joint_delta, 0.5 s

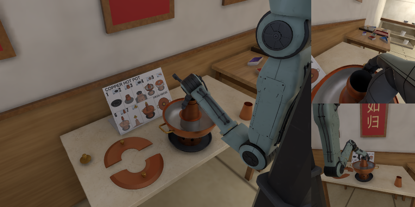R joints -21 -7 127 -38 -96 89, 506 30 257, 39 14 -91, 32 -95 -1, 89, tips 19 2 149, 31 111 150, 8 110 150, -13 48 80. Torso joints 740. Base. Camera -330 457 911, 79 -22 -57, -31 -95 -6

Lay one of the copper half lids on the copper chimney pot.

R500509511499485487499t500500500i500500500m500500500r500500500 B500500500
